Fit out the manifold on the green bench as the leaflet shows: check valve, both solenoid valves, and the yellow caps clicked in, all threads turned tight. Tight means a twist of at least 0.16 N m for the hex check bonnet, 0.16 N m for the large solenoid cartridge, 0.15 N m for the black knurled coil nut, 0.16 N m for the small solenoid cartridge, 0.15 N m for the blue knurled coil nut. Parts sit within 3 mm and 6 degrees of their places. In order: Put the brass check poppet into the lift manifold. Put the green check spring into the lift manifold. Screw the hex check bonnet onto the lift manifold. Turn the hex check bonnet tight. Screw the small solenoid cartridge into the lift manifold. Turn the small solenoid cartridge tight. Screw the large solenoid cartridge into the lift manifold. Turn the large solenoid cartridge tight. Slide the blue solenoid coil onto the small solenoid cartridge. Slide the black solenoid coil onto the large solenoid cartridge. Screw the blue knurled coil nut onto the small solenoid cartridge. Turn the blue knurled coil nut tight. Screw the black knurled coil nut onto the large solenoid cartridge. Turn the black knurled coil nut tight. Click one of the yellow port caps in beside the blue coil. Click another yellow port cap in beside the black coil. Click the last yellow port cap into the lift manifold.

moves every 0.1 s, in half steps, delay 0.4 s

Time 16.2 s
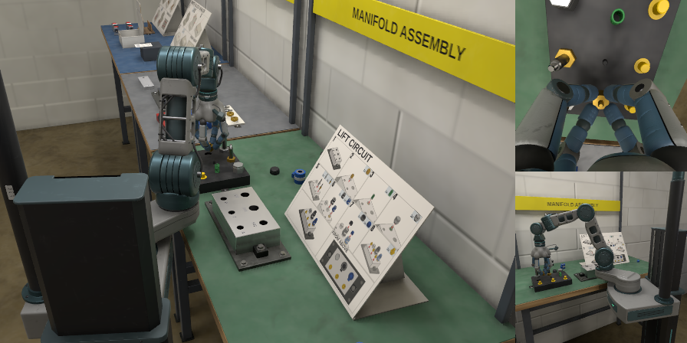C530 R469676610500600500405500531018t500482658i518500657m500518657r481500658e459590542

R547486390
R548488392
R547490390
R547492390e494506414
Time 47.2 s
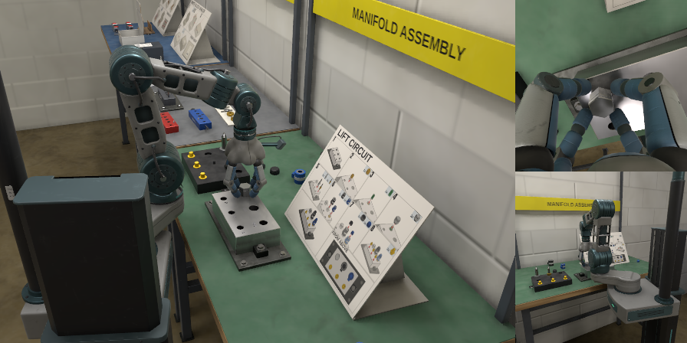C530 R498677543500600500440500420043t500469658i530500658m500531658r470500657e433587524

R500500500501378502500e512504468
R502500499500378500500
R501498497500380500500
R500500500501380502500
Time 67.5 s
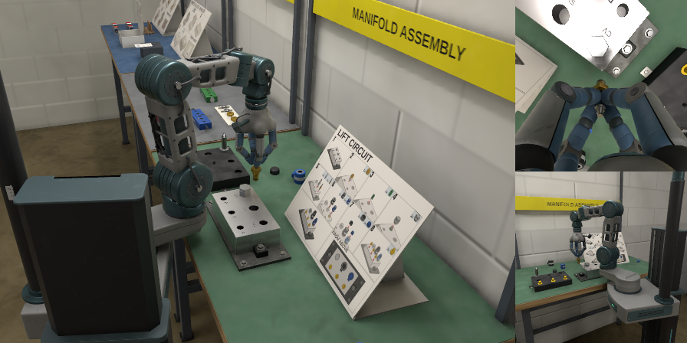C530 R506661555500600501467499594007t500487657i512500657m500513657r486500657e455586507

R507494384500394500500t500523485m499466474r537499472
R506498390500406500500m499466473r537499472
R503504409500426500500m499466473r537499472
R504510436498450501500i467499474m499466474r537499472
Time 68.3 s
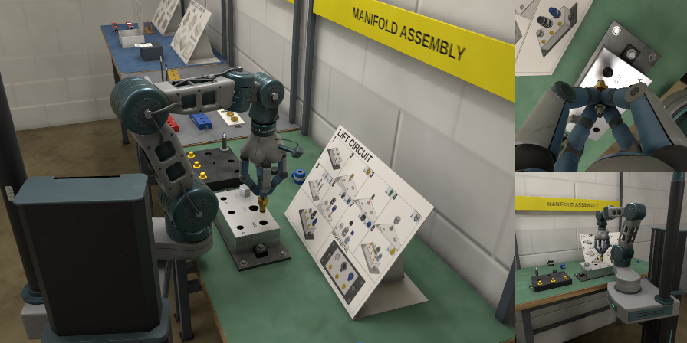C530 R510660512500600501402500481007t500487657i512500657m500512657r486500657e448589477

Ri467499474m498466474r537499472
R498500501i467499474m498466474r537499472
R501508502i467499474m498466474r537499472
R503518501i467499474m498466474r537499472
R503520501i467499474m498466474r537499472
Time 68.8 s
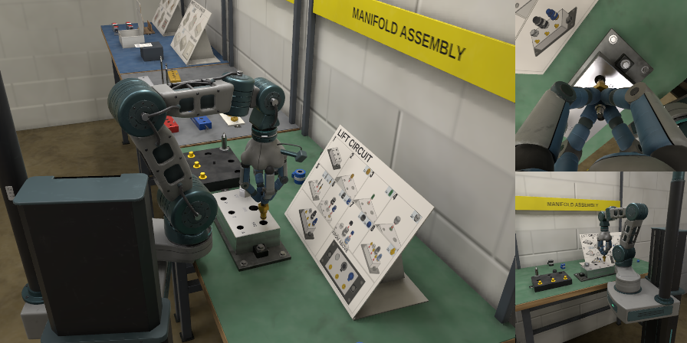C530 R510661509500600500404500473007t500487657i512500657m500512657r486500657e447590475

R500520500i467499474m498466474r537499472
R500522500i467499474m498466474r537499472e508496493
R500524500i467499474m498466474r537499472e511496492
R499522498i467499474m498466474r537499472e510496492
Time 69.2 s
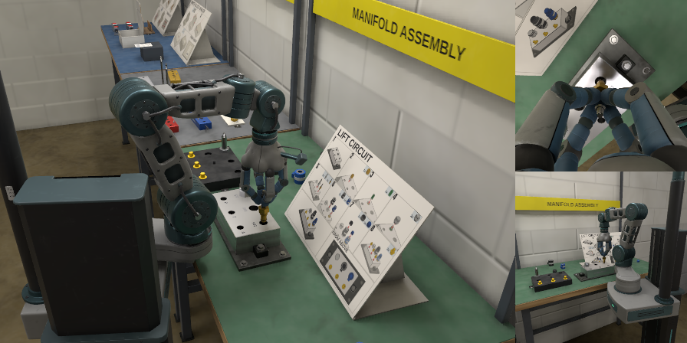C530 R511664509500600500404500473007t500487657i512500657m500512657r486500657e448589475

R497518499t499523486i467499475m498466474r537499472e508496493
R500510500t499523486i467499475m498466474r537499472e504498495
Rt499523485i467499474m498466474r537499472
Rt499523486i467499475m497466474r537499473
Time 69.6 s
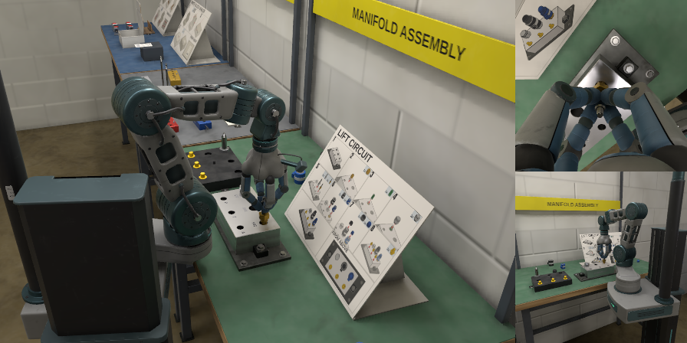C530 R511669509500600499404500473007t500487657i512500657m500512657r486500657e449589474

Rt499523486i467499475m497466474r537499473
Rt499523486i467499474m497466474r537499472
R500500500500526500500t499523485i467499474m497466474r537499472e504498495
R500500500500572500500t499523485i467499474m497466474r537499472
R498500501500606500500t499523485i467499474m497466474r537499472
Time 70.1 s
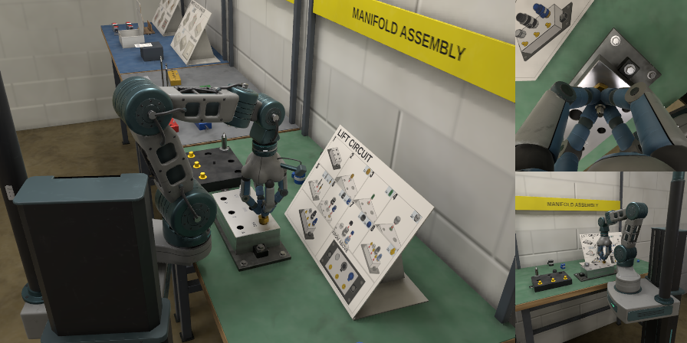C530 R511671509500600500404500473007t500487657i512500657m500512657r486500657e450588473

R498500501500620500500t499523486i467499475m497466474r537499472
R498500501500620500500t499523486i467499475m497466474r537499472e488506520
R498500501500620500500t499523486i467499475m497466474r537499472
R499500503498620501500t499523486i467499475m497466474r537499472
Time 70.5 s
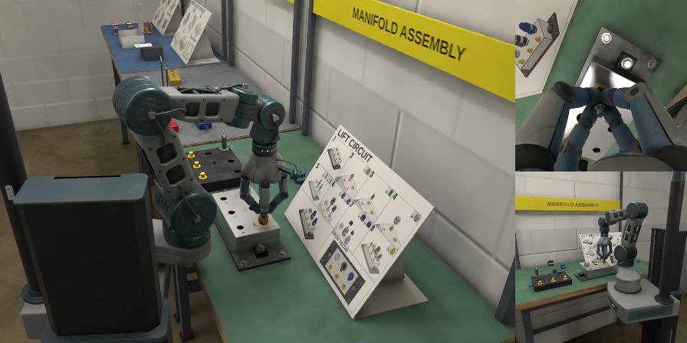C530 R511671509500600500400500506007t500487657i512500657m500512657r486500657e450588473

R499500503498620501500t499523486i467499475m497466474r537499472
R499498503500620500500t499523486i467499475m497466474r537499472
R499498503500620500500t499523486i467499475m497466474r537499472
R499498503500620500500t499523485i467499475m497466474r537499472
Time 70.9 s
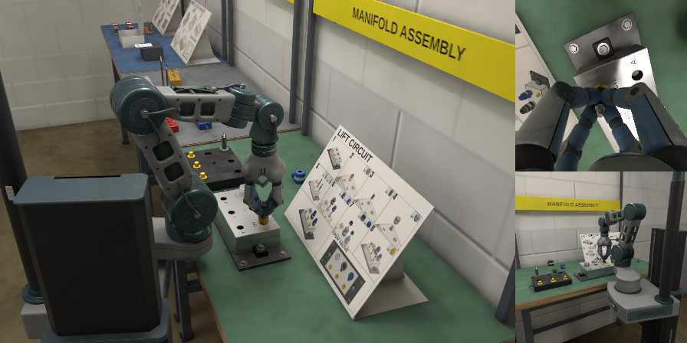C530 R510671509501600501440500580007t500487657i512500657m500512657r486500657e447589478

R501498502500620500500t499523485i467499475m497466474r537499472
R501498502500618500500t499523485i467499475m497466474r537499472
R501498502501614502500t499523485i467499475m497466474r537499472
R501498502501612502500t499523485i467498475m497466474r537499472
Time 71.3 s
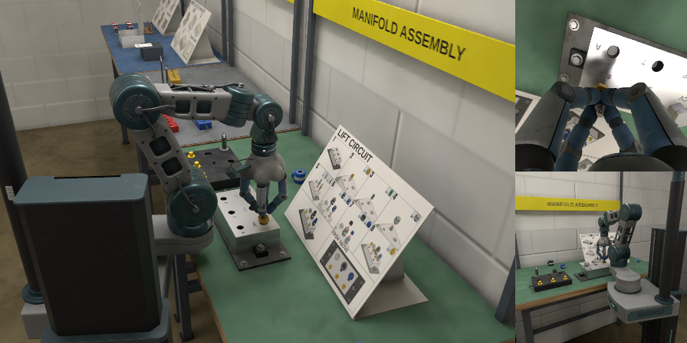C530 R510671509500600500523500597007t500487657i512500657m500512657r486500657e444590485

R501498502500614500500t499523485i467498475m497466474r537498472
R501498502500618500500t499523485i467498475m497466474r537498472
R501498502500620500500t499523486i467498475m497466474r537498472
R501498502500620500500t499523486i468498475m497466474r537498472
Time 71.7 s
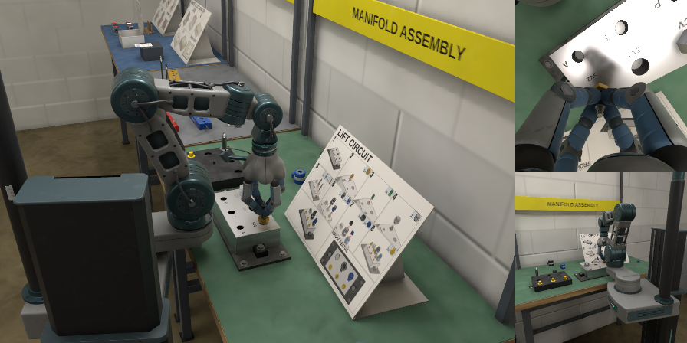C530 R511671509500600500588500547007t500487657i512500657m500512657r486500657e442590494

R501498502499620498500t499523486i468498475m497466474r537498472
R500498500499620498500t499523485i468498475m497466474r537498471
R500498500500620500500t499523485i468498475m497466474r537498471
R500498500500620500500t499523486i468498475m497466474r537498472
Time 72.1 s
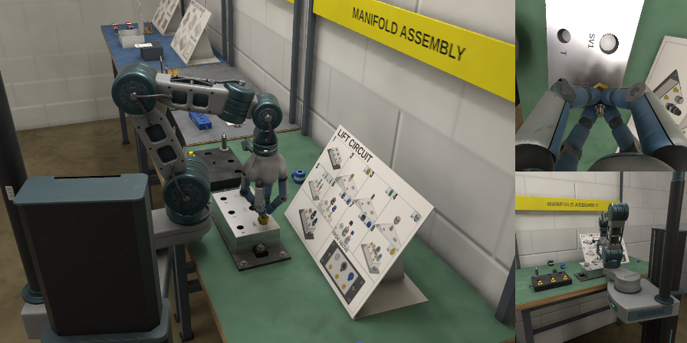C530 R511671509499600500593500464007t500487657i512500657m500512657r486500657e441590503

R500498500499620498500t499523486i468498475m497466474r537498472e499496523
R500498500499620498500t499523486i468498475m497466474r537498472
R500498500502620499500t499523486i468498475m497466474r537498472
R500498500499620498500t499523486i468498475m497466474r537498472
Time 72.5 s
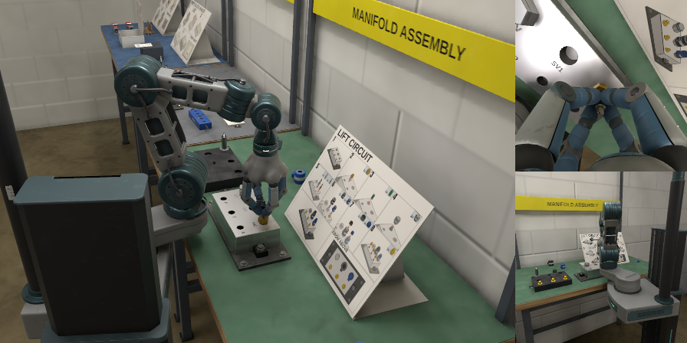C530 R511671509499600500532500405007t500487657i512500657m500512657r486500657e441589512

R500498500499620498500t499523485i468498475m496466474r537498471
R498498501500620500500t499514492i479499487m498478486r524499485
R498498501500620500500t500502499i496500498m500496498r504500498
R498498501500602500500t500498500i502500500m500502500r498500500
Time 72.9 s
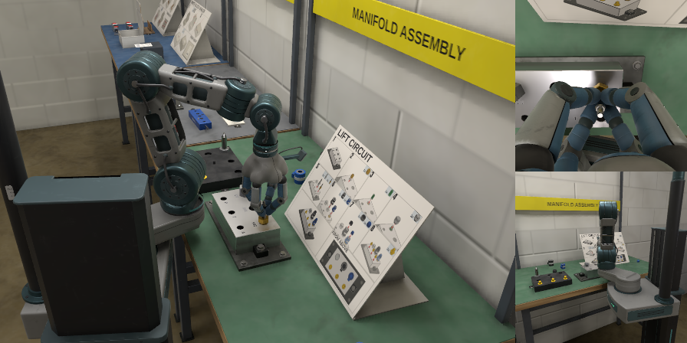C530 R511671509500600500448500415007t500487657i512500657m500512657r486500657e442588517

R498500501499556498500t500496500i504500500m500504500r496500500
R500500500498518501500t500495500i506500500m500505500r495500500
Rt500495500i506500500m500506500r495500500
Rt500497500m500504500r497500500
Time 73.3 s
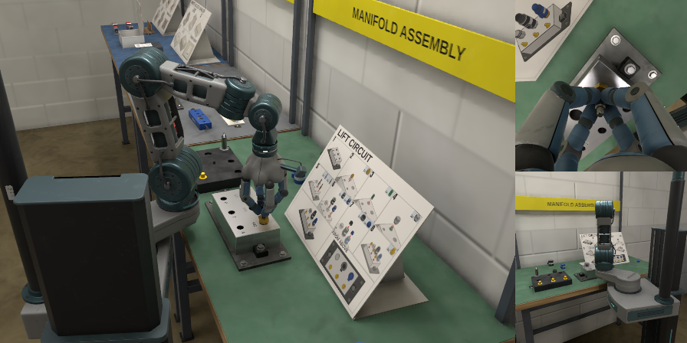C530 R511671509500600500401500484009t500486657i513500657m500514657r485500658e442587522

R500500500500496500500i502500500
R500500500500460500500
R500500500500412500500e493506483
R500500500500386500500
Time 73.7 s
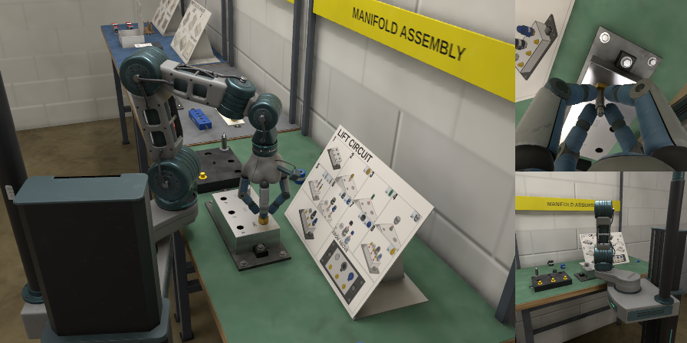C530 R511671509500600500400500499020t500480657i519500657m500519657r480500658e442587522

R500500500500380500500
R500500500502378499500
R500500500501378502500
R499500498500378500500e496504472
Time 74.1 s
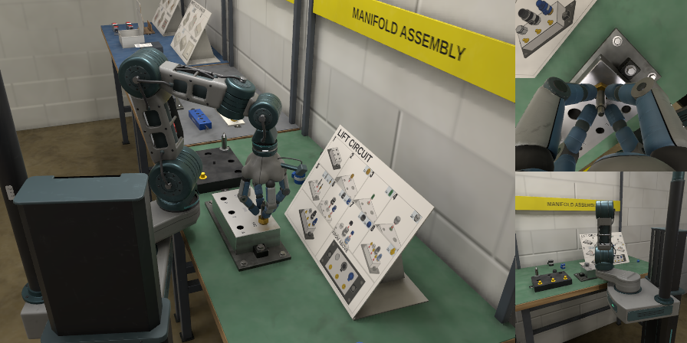C530 R511671509500600499409500459022t500480657i520500657m500520657r479500658e442587521

R500500500500378500500
R500500500500378500500
R501500502501378502500
R501498502501378502500
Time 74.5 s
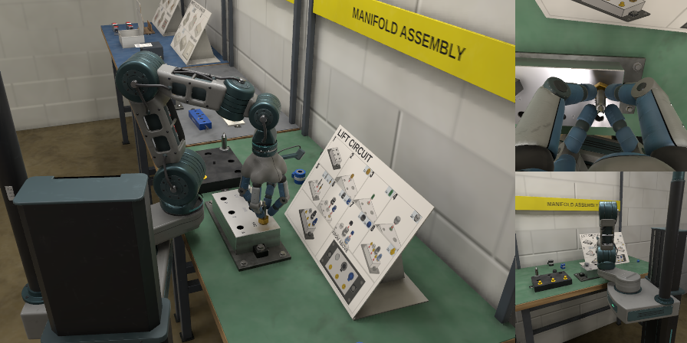C530 R511671509500600500473500404022t500480657i520500657m500520657r479500658e441588517

R500498500500378500500e499506460
R499500498500380500500
R499500498500380500500
R500500500501378502500
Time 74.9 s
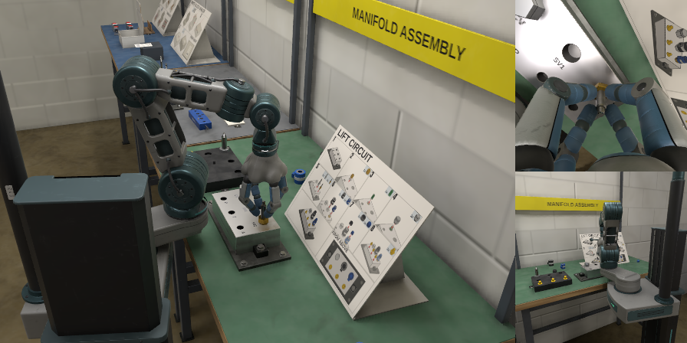C530 R511671509500600500558500418022t500480657i520500657m500520657r479500658e440589511

R501500502501378502500
R500500500500378500500
R500500500500378500500e507502451
R500500500500380500500
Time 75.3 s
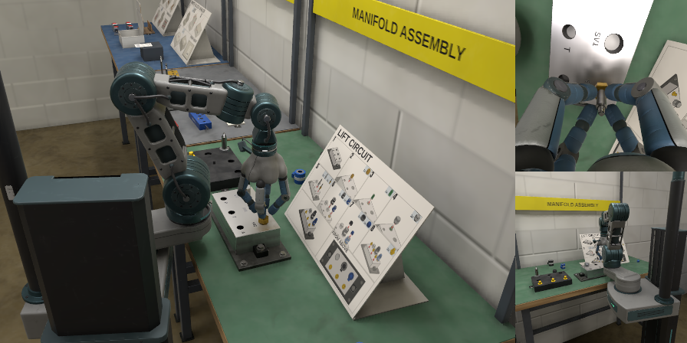C530 R511671509500600500600500493022t500480657i520500657m500520657r479500658e440590503

R500500500500380500500
R500500500500378500500
R500500500500378500500
R500500500500380500500
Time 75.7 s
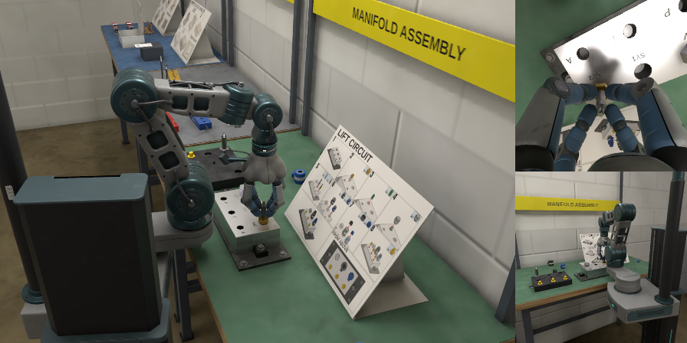C530 R511671509500600500568500573022t500480657i520500657m500520657r479500658e442590494

R500500500500380500500
R500498500500378500500
R500498500500378500500
R500500500500378500500
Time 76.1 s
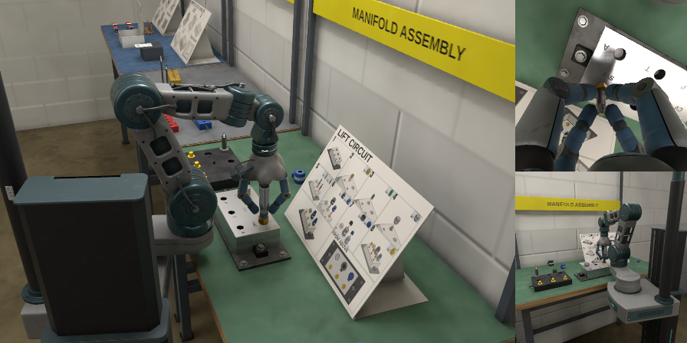C530 R511671509500600500487500599022t500480657i520500657m500520657r479500658e444590485

R500500500500378500500t500503500i497500500m500497500r504500500
R500500500500378500500t500504500i495500500m500496500r505500500
R500500500500382500500t500504500m500496500r505500500
R500500500500418500500t500504500i495500500m500496500r505500500e515494481
